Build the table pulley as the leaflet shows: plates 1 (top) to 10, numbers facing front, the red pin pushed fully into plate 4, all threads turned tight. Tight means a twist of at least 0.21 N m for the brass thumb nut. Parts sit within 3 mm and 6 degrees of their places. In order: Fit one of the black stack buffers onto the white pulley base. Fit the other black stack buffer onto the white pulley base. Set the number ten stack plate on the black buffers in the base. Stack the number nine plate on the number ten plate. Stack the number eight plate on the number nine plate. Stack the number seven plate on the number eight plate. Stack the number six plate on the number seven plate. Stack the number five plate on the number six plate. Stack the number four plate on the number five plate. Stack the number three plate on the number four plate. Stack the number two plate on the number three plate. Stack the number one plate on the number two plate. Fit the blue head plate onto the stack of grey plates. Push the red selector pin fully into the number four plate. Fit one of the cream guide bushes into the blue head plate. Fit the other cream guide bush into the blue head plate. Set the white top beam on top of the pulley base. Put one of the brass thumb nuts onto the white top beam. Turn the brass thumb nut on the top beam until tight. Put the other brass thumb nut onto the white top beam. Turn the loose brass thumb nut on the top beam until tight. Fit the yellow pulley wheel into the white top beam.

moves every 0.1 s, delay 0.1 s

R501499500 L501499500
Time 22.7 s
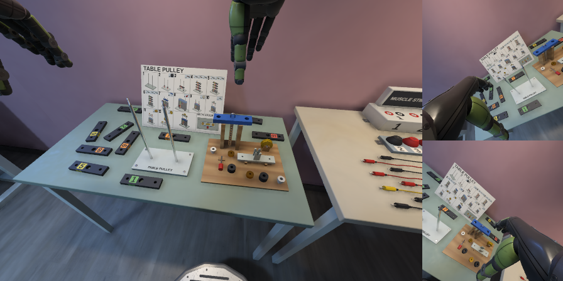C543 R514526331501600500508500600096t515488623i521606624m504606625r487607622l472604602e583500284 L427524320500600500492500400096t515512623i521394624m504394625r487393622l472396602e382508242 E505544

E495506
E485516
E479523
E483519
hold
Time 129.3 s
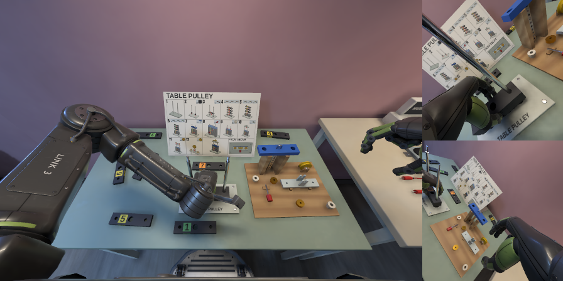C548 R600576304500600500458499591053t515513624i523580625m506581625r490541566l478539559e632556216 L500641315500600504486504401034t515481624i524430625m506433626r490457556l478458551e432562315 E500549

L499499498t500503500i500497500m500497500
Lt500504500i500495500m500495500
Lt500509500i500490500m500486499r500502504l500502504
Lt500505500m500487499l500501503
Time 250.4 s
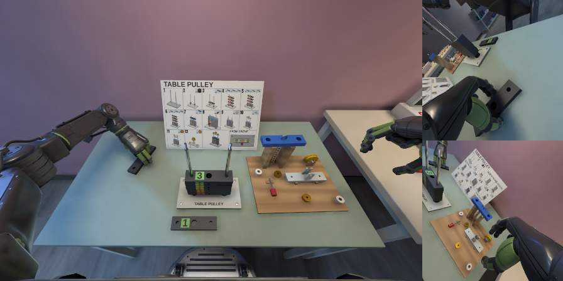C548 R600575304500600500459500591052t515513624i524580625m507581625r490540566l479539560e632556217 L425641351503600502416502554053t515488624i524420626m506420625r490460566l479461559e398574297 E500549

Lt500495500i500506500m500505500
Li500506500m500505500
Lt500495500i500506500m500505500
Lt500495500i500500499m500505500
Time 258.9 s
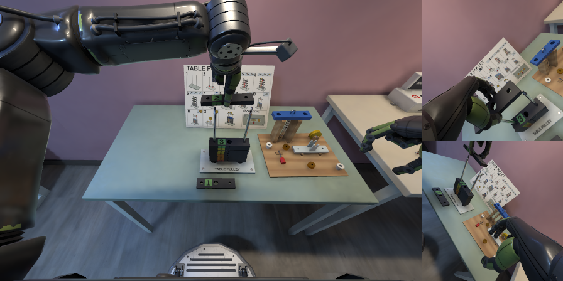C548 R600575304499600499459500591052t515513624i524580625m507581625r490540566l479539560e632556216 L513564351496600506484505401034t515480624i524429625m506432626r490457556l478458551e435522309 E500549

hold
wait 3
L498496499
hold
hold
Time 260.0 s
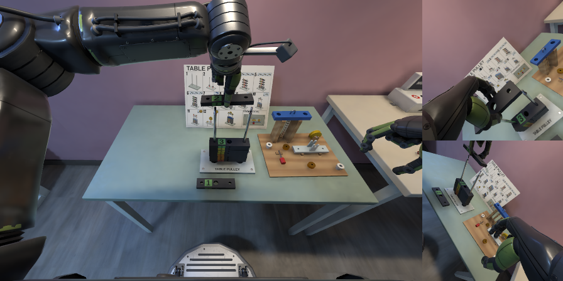C548 R600575304500600499459500591052t515513624i524580625m507581625r490540566l479539560e632556216 L515564351495600506485506401034t515480624i524429625m506432626r490457556l478458551e438521310 E500549

L512506495503499504500
L506511497
L501514498
L499512499e502503501
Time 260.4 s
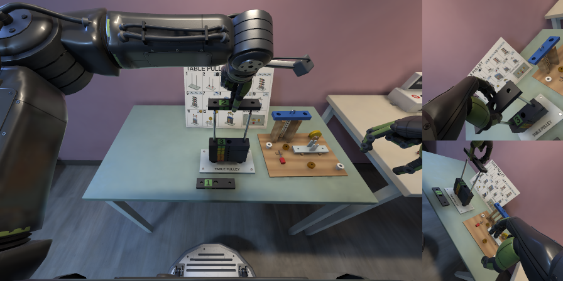C548 R600575304499600500459500591052t515513624i524580625m507581625r490540566l479539560e632556217 L518567349490599509486508401034t515480624i524429625m506432626r490457556l478458551e443521310 E500549

L499508498
L499503498
hold
hold
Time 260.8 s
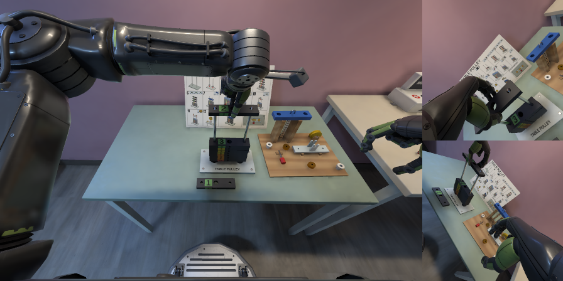C548 R600575304500600500459500591052t515513624i524580625m507581625r490540566l479539560e632556217 L519572349490599509486508401034t515480624i524429625m506432626r490457556l478458551e443523311 E500549

hold
hold
L500498499
L500500499500501500500
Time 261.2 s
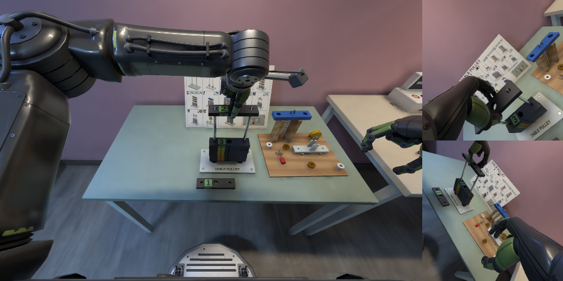C548 R600575304499600500459500591052t515513624i524580625m507581625r490540566l479539560e632556217 L518572349490599509486508401034t515480624i524429625m506432626r490457556l478458551e443523311 E500549

L499501499
L499501499
L499501499
hold
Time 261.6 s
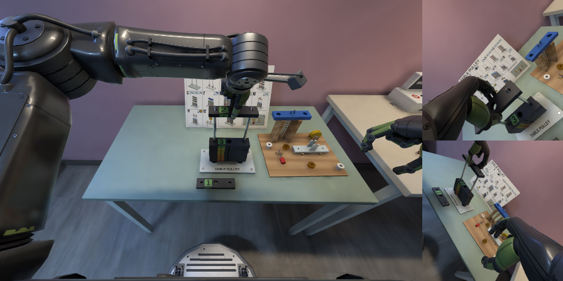C548 R600575304499600499459500591052t515513624i524580625m507581625r490540566l479539560e632556217 L519573349490599509485508401034t515480624i524429625m506432626r490457556l478458551e443523311 E500549

hold
hold
L499502498
L499509498
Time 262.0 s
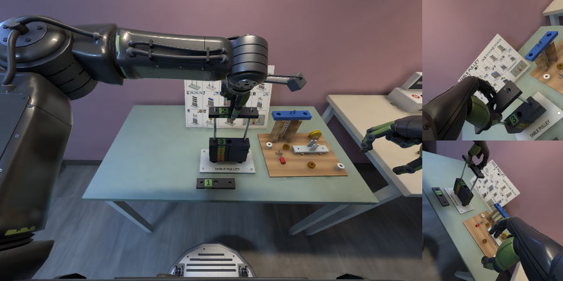C548 R600575304499600499459500591052t515513624i524580625m507581625r490540566l479539560e632556217 L519574349490599509485508401034t515480624i524429625m506432626r490457556l478458551e443524311 E500549

L499520499
L499529499
L499535498e503516505
L499538498e504517505
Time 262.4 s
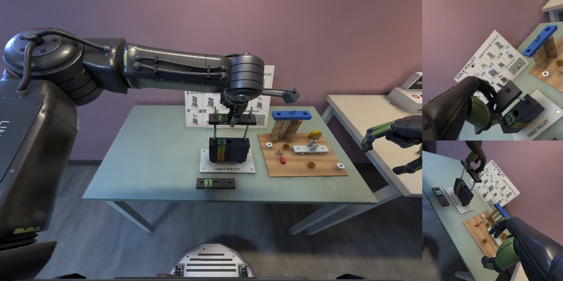C548 R600575304500600500459500591052t515513624i524580625m507581625r490540566l479539560e632556217 L519583350490599509485508401034t515480624i524429625m506432626r490457556l478458551e443529313 E500549

L499537498e505519505
L499534498e505518504
L499527498
L499520498t502471492
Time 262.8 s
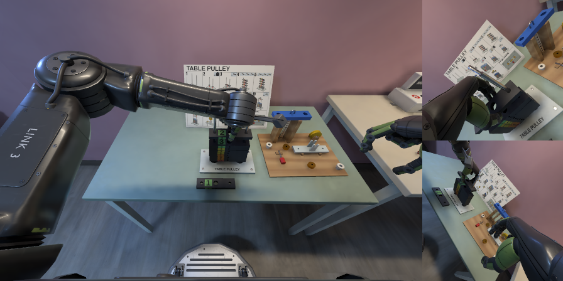C548 R600575304500600499459500591052t515513624i524580625m507581625r490540566l479539560e632556216 L519602349490599510485508401034t515479624i524429625m506432626r490457556l478458551e445538315 E500549

L499511498
L499504499
hold
hold
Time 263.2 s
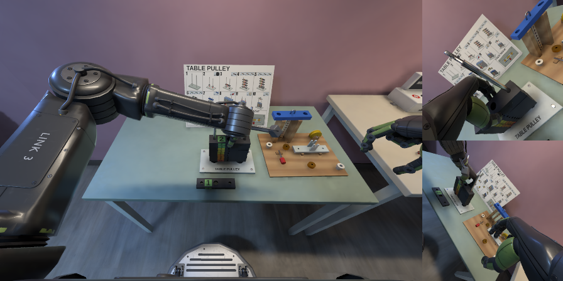C548 R600575304499600499459500591052t515513624i524580625m507581625r490540566l479539560e632556216 L519607349490599510485508401034t515480624i524429625m506432626r490457556l478458551e445540315 E500549

L499499499t501478495i499510498m500514495
Lt500492499i499503500m500505499
Lt500501500i500499500m500499500
Lt500503500i500497500m500497500
Lt500505500i500495500m500495500
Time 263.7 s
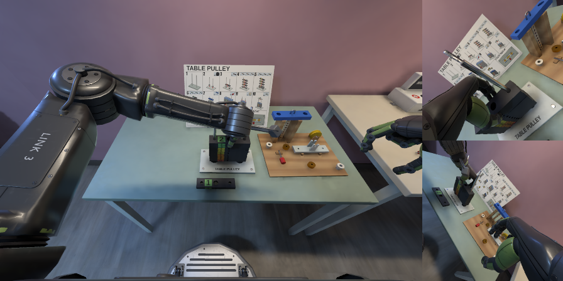C548 R600575304500600500459500591052t515513624i524580625m507581625r490540566l479539560e632556217 L519607350490599510485508401039t515482625i524427625m506430626r490457556l478458551e445541316 E500549

Lt500508500i500489500m500487499r500502503l500501504
Lt500505500i500493500m500490499r500501503l500501503
Lt500502500i500497500m500494499r500502507l501502506
Lr500500504l500501503
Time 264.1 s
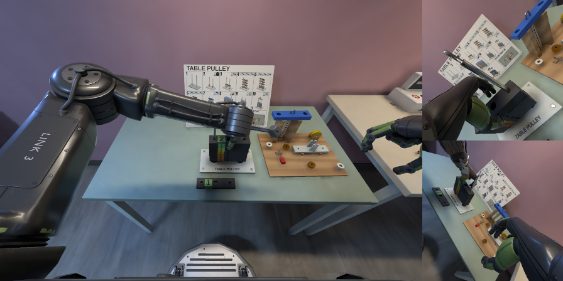C548 R600575304500600500459500591052t515513624i524580625m507581625r490540566l479539560e632556217 L519607350490599510485508401054t515488625i524419625m506419625r490458560l478460554e445541316 E500549

Lt500499500r500501503
Lr500500502l500500502
hold
Lr500500502
R498499500t500502500i500499500m500499500 L499497497500500499500r500500502l501500502
R490499503t500501500 L500484490500500497500
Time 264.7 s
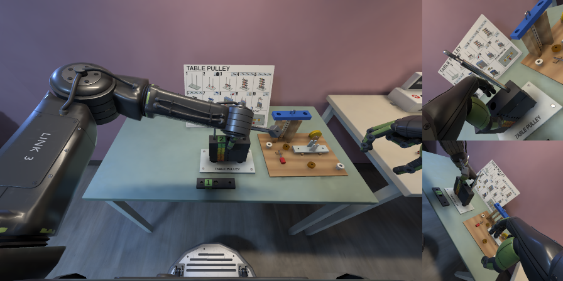C548 R600575304499600500459500591052t515513624i524580625m507581625r490540566l479539560e632556217 L519607349490599510485508401053t515487625i524420625m506419625r490459564l478460558e445540316 E500549

R479499507 L501471479500500495500r500501501
R463500514 L501469461499500496500r500501501e497479496
R449500520501500499500 L496475448
R440501523 L476478457499502500500
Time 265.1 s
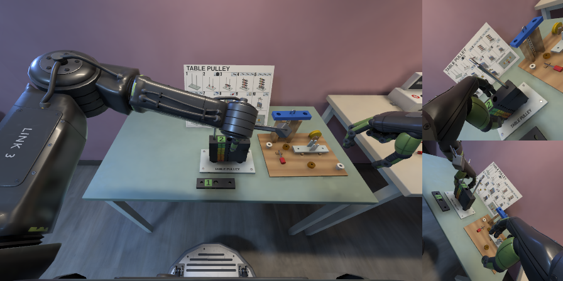C548 R589576309500600499459500591051t515514624i524580625m507580625r490540566l479539560e633554223 L520596337495599509485508401053t515487625i524420625m506419625r490460566l479460559e443535315 E500549

R437502525501499500500 L454479475499503500500
R436503524 L440480488498504499500e435489484
R436504522501500500500 L435480494498505499500e426492475
R437510518e479487567 L434480499498505500500e424497466
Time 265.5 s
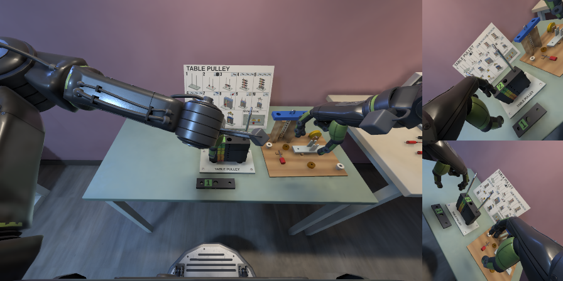C548 R559577320501600501458500591051t515514624i524580625m507580625r490540566l479539560e632547258 L497587327497600508479507402053t515487625i524420625m506419625r490460566l479460559e417529307 E500549

R438517513501501500500e472490565 L434480502498505500500e426503457
R440523508501502500500e467495562 L435481501498505500500e430508450
R443529504501503500500e461502558 L435484499498504499500e437514443
R448537499501504500500e459510552 L435486498499504499500e445519438
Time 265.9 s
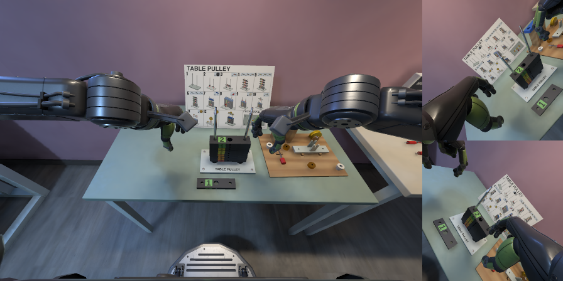C548 R536586325502600501460500591051t515514624i524580625m507580625r490540566l479539560e622544279 L472580327498600506473505404053t515487625i524420625m506419625r490460566l479460559e394531292 E500549

R453544495501506500500e456518547 L434487495499504500500e454522435
R459549492501507500500 L436488489499504500500e463524433
R464553492501507500500 L437491482499504500500
R469556493501508500500 L438493477499504500500
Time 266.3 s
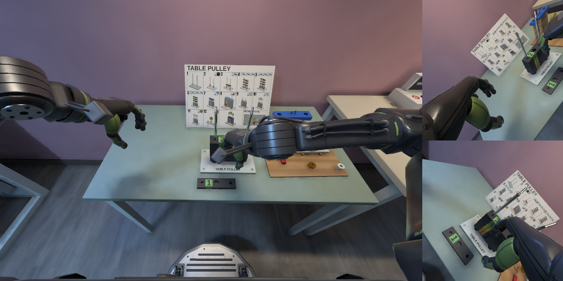C548 R515609322503600502469499595051t515514624i524580625m507580625r490540566l479539560e599555303 L441575322500600504467504406053t515487625i524420625m506419625r490460566l479460559e370543256 E500549

R475555495501508500500 L439494475498504500500
R483550497501505500500e473532508 L440497473498505500500
R491541498501503500500 L442500472498505501500
R497528499 L447502473499504501500
